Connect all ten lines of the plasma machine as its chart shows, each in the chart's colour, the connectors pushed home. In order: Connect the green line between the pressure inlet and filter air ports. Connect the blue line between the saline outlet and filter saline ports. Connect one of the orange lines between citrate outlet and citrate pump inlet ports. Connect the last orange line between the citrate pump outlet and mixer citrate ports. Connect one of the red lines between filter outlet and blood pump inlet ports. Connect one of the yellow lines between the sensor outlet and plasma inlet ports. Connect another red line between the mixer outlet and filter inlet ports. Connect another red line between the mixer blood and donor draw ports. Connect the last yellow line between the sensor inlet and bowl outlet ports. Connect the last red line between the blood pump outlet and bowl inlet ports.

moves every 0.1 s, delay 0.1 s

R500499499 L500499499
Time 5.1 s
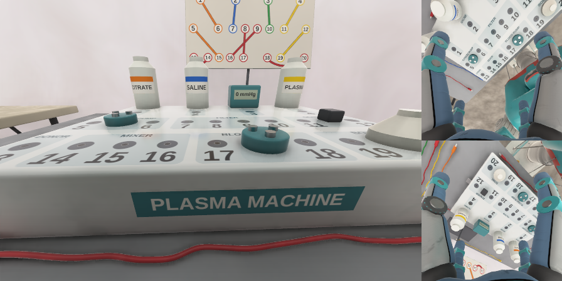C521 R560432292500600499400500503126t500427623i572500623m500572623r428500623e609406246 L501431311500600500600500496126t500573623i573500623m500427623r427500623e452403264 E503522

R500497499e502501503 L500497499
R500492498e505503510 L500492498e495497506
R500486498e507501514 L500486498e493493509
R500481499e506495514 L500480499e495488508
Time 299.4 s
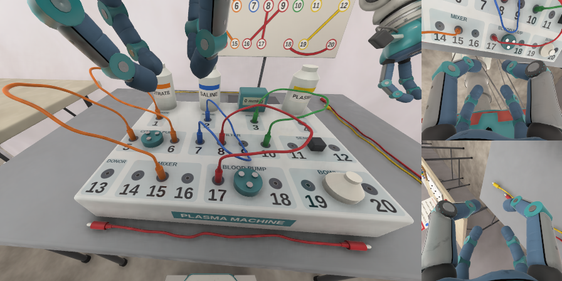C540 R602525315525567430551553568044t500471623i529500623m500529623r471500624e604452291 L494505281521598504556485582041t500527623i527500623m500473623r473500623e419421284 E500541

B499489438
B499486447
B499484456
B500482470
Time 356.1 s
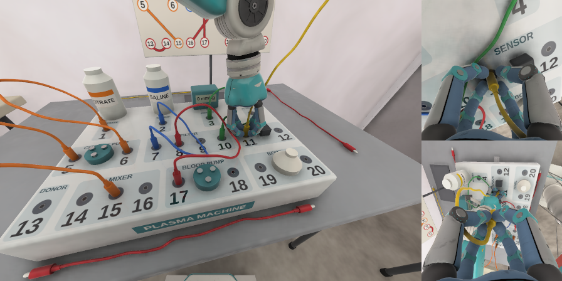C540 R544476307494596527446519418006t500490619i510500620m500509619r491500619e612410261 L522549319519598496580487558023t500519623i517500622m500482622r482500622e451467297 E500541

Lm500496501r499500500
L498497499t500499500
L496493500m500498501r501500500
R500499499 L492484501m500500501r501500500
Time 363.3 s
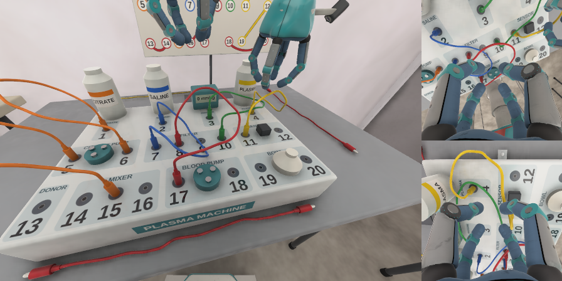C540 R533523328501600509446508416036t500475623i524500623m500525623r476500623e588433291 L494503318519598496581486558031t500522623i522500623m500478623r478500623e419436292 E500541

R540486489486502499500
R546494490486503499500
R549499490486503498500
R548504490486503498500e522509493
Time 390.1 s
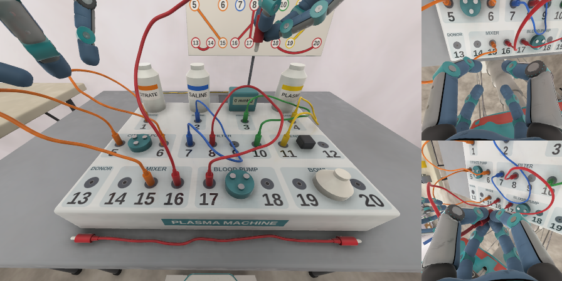C540 R519505305439579498556542429006t500485621i506500623m500504622r487500621e610426277 L465505286520598499569487571040t500527623i526500623m500474623r473500623e388428274 E500541

R503551508t501510494r511494494e490527521 L500497500
R504551508t501510494r511494494e491529519
R503546507500500500500t501510494r511494494e493530516
R503541505t501510495r511494494
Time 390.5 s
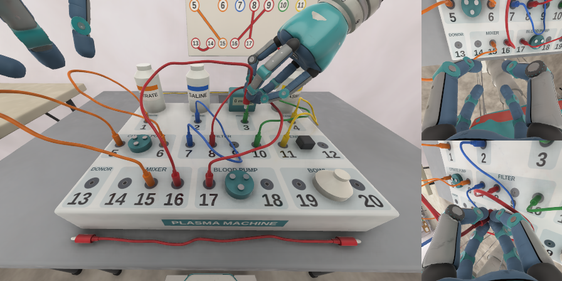C540 R520528308439579498557542429005t500485620i506500623m500504622r487500621e606438286 L465505287520598499570487571040t500527623i526500623m500474623r473500623e388428273 E500541

R501533502t500509496i478500485m500481487r515500491
R499526499
R496517497500500499500
R493511496
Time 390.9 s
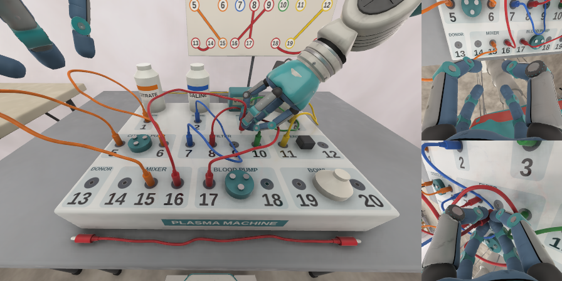C540 R520542309439579498557541429006t500484621i506500623m500504622r487500621e603449291 L465505287520598499570487571040t500527623i526500623m500474623r473500623e388428273 E500541

R492505496
R494500496
R496498497
hold
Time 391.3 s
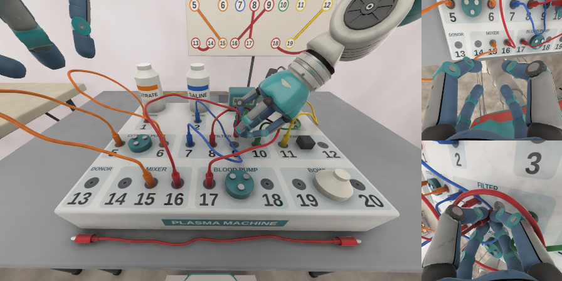C540 R517544308440580498557541429006t500484621i506500623m500504622r487500621e599450293 L465505287520598499570487571040t500527623i526500623m500474623r473500623e388428273 E500541

hold
hold
R500502499
R501506499501500498500
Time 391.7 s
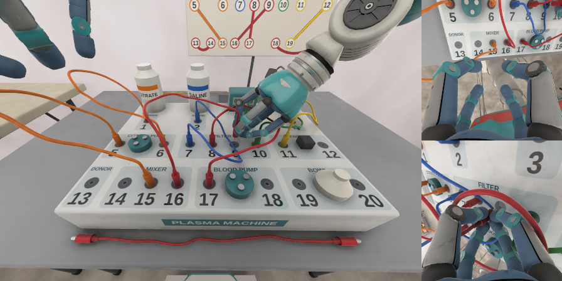C540 R517544308440580498557541429006t500484621i506500623m500504622r487500621e598450293 L465505287520598498570487571040t500527623i526500623m500474623r473500623e388428273 E500541

R501508499
R499507499
R500507499
R500505499
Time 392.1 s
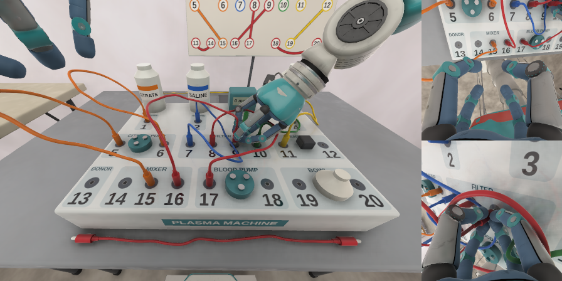C540 R517548308441581498558541429006t500484621i506500623m500504622r487500621e596451294 L465505287520598499570487571040t500527623i526500623m500474623r473500623e388428273 E500541

R500504499t500511494i475500483m500478485r518500490
Rt500513493i473500480m500476482r520500487
Rt500515491i471500477m500474479r523500485
hold
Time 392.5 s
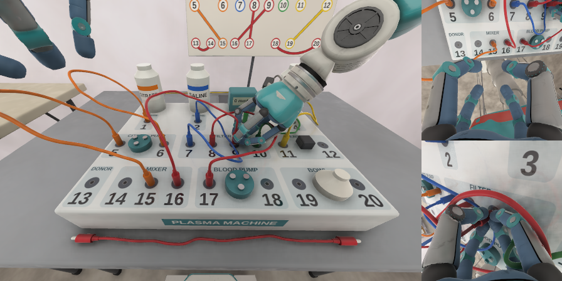C540 R517549308441581498557541429005t500485621i506500624m500504622r487500621e596452295 L465505287520598499570487571040t500527623i526500623m500473623r473500623e388428273 E500541

Rt500518489i466500470m500469473r528500480
Rt500528478i457500448m500461452r539500462
Rt500531473i456500439m500459443r541500454
R500503500r541500453
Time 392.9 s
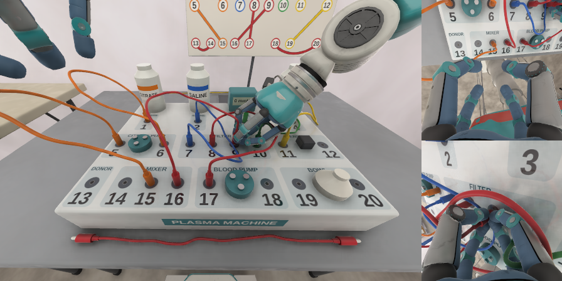C540 R517549307441581498558541429003t500487620i505500623m500503622r487500621e596452295 L465505287520598499570487571040t500527623i526500623m500474623r473500623e388428274 E500541

R500505501
R500509501m500459443
R499513501
R499514501
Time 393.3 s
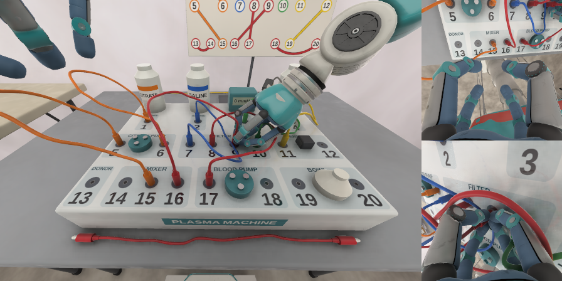C540 R517550308440580498557541429002t500488619i505500623m500503622r487500621e596453295 L465505287520598499570487571040t500527623i526500623m500474623r473500623e388428274 E500541

R499511501
R499510501
R499508501
R499505501
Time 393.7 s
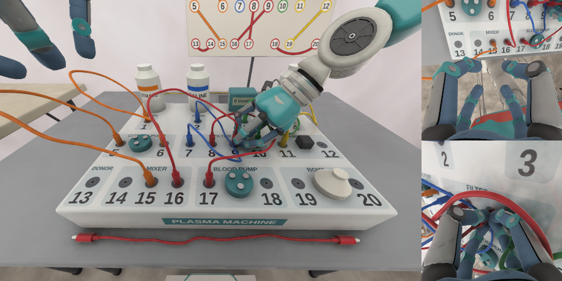C540 R516551308440580498557541429002t500488619i505500623m500503622r487500621e596454295 L465505287520598499570487571040t500527623i526500623m500474623r473500623e388428274 E500541

R499502501
hold
hold
hold
Rt500526478i459500447m500461450r539500458
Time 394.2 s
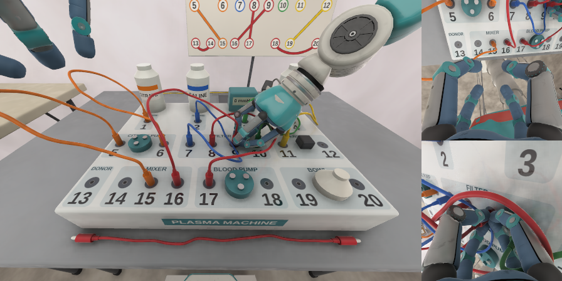C540 R517551308441581498558540429002t500488619i505500623m500503622r487500621e595453295 L465505287520598499570487571040t500527623i526500623m500474623r473500623e388428274 E500541

Rt500514491i474500474m500477477r526500480
Rt500498502i503500496m500506498r502500498
Rt500491504i517500500m500518501r492500502
Rt500489504i518500501m500521503r491500502
Rt500490503i519500502m500520503r492500502
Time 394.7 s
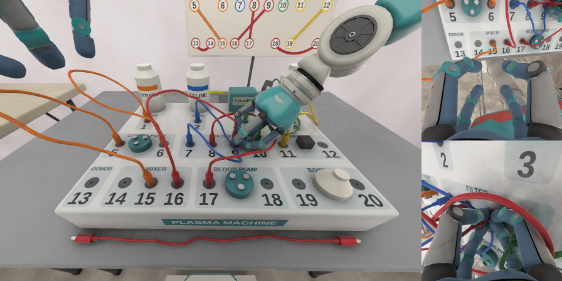C540 R517551308441581498557541429010t500485621i509500621m500508620r484500621e595453295 L465505287520598499570487571040t500527623i526500623m500473623r473500623e388428273 E500541

R500501499i518500504m500519504
Rt500496501i517500504m500518504r499500500
R503501498t500501500i511500504m500511504r502500500 L500499500500500501500
R504499498t500511496i495500499m500494499r513500495 L499499500500500503500
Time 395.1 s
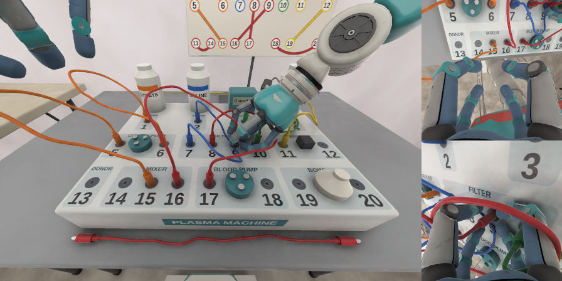C540 R516550308441581499557541429029t500475624i518500620m500518620r477500623e595453295 L465505287520598499570487571040t500527623i526500623m500474623r473500623e388428274 E500541

R508492499t500521490i480500490m500479490r526500486 L498499500501501506500t500509500i509500500m500491500r492500500
R512482499t500525485i470500481m500469480r532500478 L496498499501502510500t500517500i517500500m500483500r483500500
R516470500t500514492i481500489m500481489r519500488 L495498499501503514500t500524500i524500500m500476500r476500500e522487507
R521463499t500486507i517500509m500517508r484500508 L494499499501504516500t500526500i527500500m500473500r473500500
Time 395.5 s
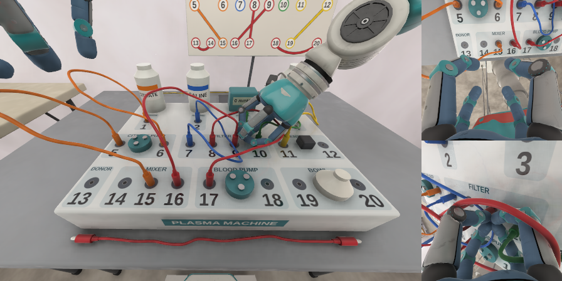C540 R519547308441581498557540429001t500492616i506500615m500506615r494500615e598450293 L464505287511599499571493570055t500535623i533500623m500467623r467500623e391426275 E500541

R525458500i521500510m500520509 L495499499502504517500t500526500i529500500m500472500r472500500
R528455501i523500509m500522508 L495498499502503517500t500518500i523500499m500477499r477500499
R530454503t500490502i525500505m500525505r487500503 L495498499502503517500t500512499i514500499
R503499500500500500500t500496500r494500501 L504498500500500500500
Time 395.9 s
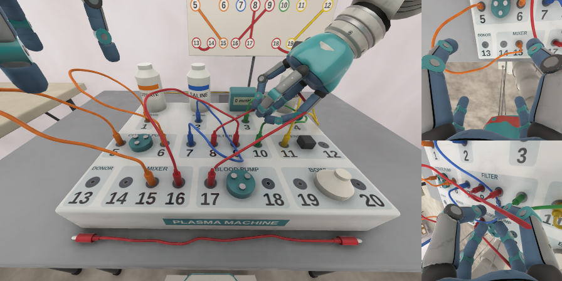C540 R526531306441581499557541429022t500480623i516500623m500516622r481500622e610440285 L461505287486599501575510566118t500566624i566500624m500435624r434500624e404421279 E500541

R494511494t500503500i502500500m500508501r502500500 Lt500503500
Rt500505500i489500498m500492499
Ri486500498m500487498r504500500 L498500499500500500500
Rm500489498 L504498498
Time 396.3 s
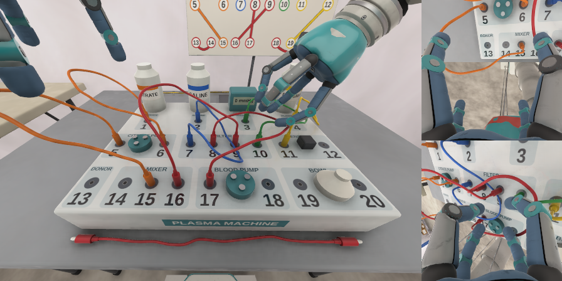C540 R527529306441581499557541428038t500479623i529500625m500531625r479500623e610439284 L460505287486599501575510566126t500572623i572500623m500429623r428500623e404421278 E500541

hold
hold
L499499499
Rt500499500r499500500
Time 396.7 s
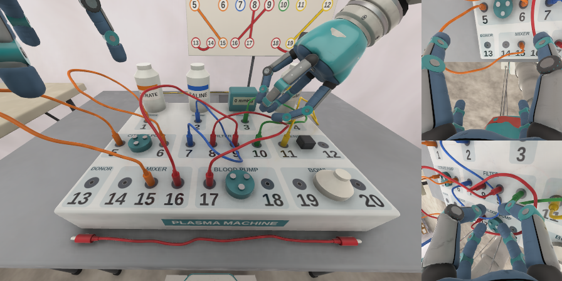C540 R526529306441581498557540428027t500480623i520500624m500521623r480500623e610439284 L460505287486599501575510566126t500572623i572500623m500429623r428500623e403421279 E500541

R501496499t500493500i507500500m500506500r493500500 L500499499500500501500
R499491499 L499500499500501503500
R500485499 L499500499501501506500
R501479499500500501500 L498500499501502509500
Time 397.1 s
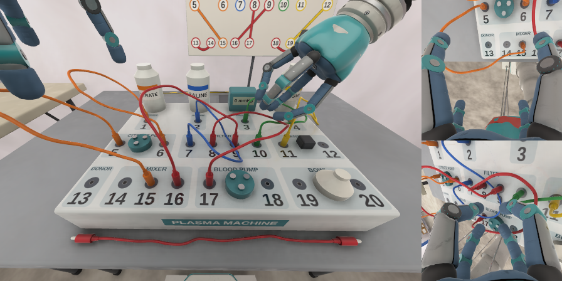C540 R526528306441581498557540429035t500475623i524500624m500524623r476500623e610438284 L460505287484599501575512565126t500572623i572500623m500429623r428500623e404421279 E500541

R500479500 L496501499501503512500
R500484499 L495502498501503514500
R500490499 L496502499502503515500
L496502499502503515500
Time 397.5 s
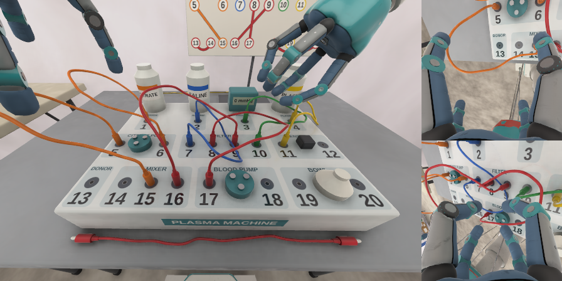C540 R527520306440580498557541428039t500474623i527500624m500526623r473500623e612435281 L458506286467594503574524563126t500572623i572500623m500429623r428500623e413419282 E500541

L495503499501503516500
L495503499501503516500e533500504
L495503499502503515500
R500498499 L496502498502504515500
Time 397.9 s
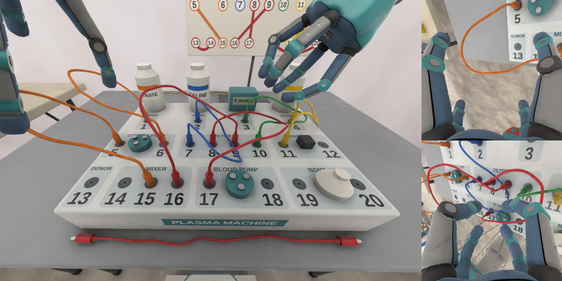C540 R527519306440580498557541428039t500474623i527500624m500526623r473500623e613434280 L456507286446584507569540560126t500572623i572500623m500429623r428500623e427419285 E500541

L495502498501503514500
L495503499501502512500
L496503499501502509500
L497501498500502506500
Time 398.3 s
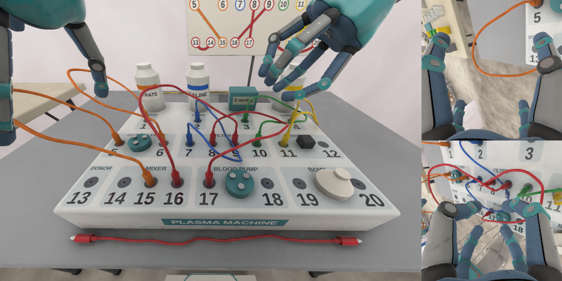C540 R526519306440580498557541428039t500474623i527500624m500526623r473500623e613434280 L453508286430571511562552558126t500572623i572500623m500429623r428500623e438421286 E500541

L497500498
hold
hold
hold
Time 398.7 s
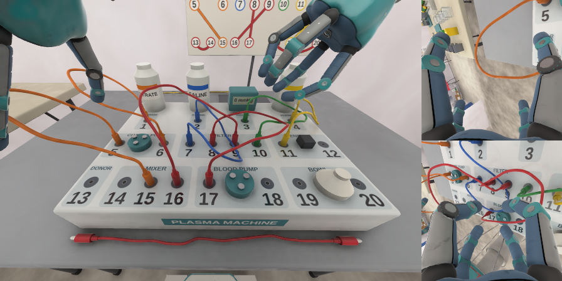C540 R526519306440580498557541428039t500474623i527500624m500526623r473500623e613434280 L452509286427567512560556557126t500572623i572500623m500429623r428500623e441422286 E500541

B499500502
B490500512
B476499530
B465499546
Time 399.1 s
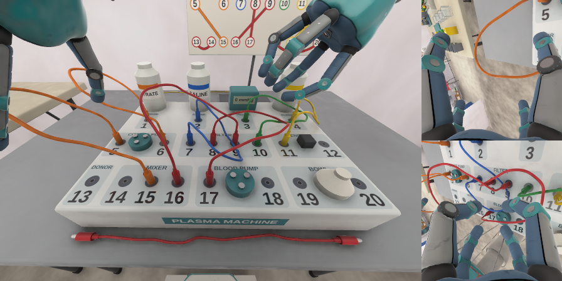C540 R526519306440580498557541428039t500474623i527500624m500526623r473500623e612434279 L452509286427567512560556557126t500572623i572500623m500429623r428500623e440422285 E500541

R499497496 L499497495501500500500 B459500553
R499499500 B459502557
B467503554
B479504544
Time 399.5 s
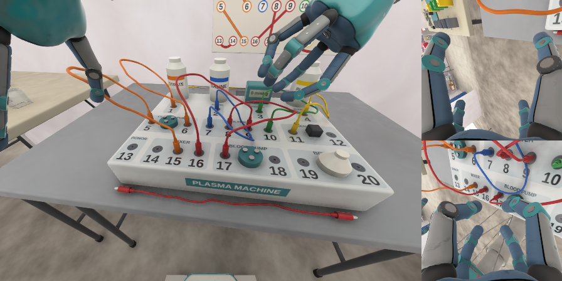C540 R526519306440580498557541429039t500474623i527500624m500526623r473500623e612435281 L452509286427567512560555558126t500572623i572500623m500429623r428500623e440422287 E500541

hold
R501500501 L501500502
R502500501
hold
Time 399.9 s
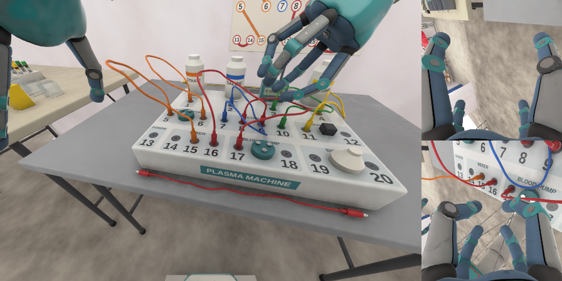C540 R526519306440580498557541428039t500474623i527500624m500526623r473500623e612434280 L452509286427567512560556557126t500572623i572500623m500429623r428500623e441422286 E500541

hold
hold
R500499501
hold
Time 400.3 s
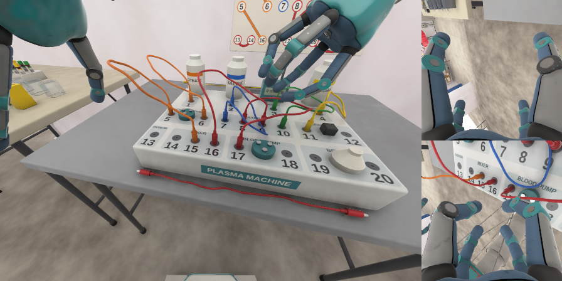C540 R527519306440580499557541429039t500474623i527500624m500526623r473500623e613435281 L452509286427567512560555557126t500572623i572500623m500429623r428500623e441422287 E500541

hold
L500503499 B500500500
L500509502
L500518504
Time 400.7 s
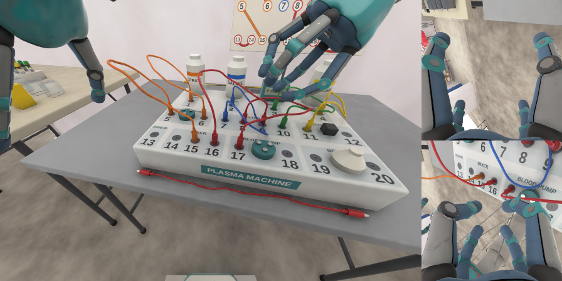C540 R527519306440580498557541428039t500474623i527500624m500526623r473500623e613434280 L452510286427567512560556557126t500572623i572500623m500429623r428500623e441423287 E500541

L500527505
L500536505
L501542505
L501544505
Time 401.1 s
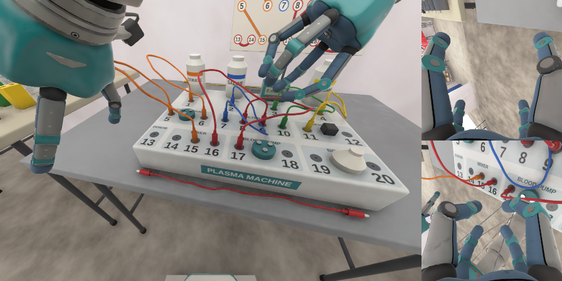C540 R527519306440580498557541428039t500474623i527500624m500526623r473500623e613434280 L452522289426567512560556557126t500572623i572500623m500429623r428500623e444432291 E500541

L500544505
L500539504
L500531503
L500521502
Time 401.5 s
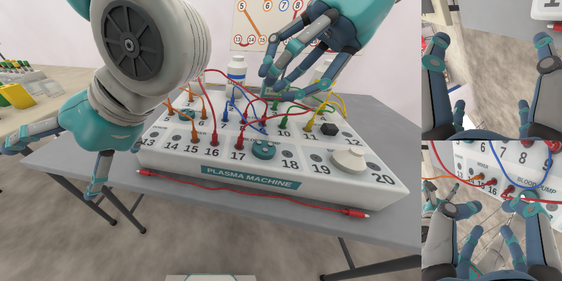C540 R527519306440580498557541428039t500474623i527500624m500526623r473500623e613434280 L452541291426567512560556558126t500572623i572500623m500429623r428500623e449448295 E500541

L500512501
L500505500
hold
hold
